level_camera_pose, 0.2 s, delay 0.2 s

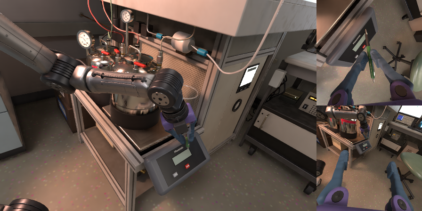R -29 226 -83, 34 23 91, 93 1 -36, 100. L 127 369 402, 43 88 20, 89 -45 8, 8. Camera 958, 6 54 84, 99 -11 0
R493556229534523591593501464100 L532592350543588520589455508008

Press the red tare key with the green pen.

L524594361545584530587468462000
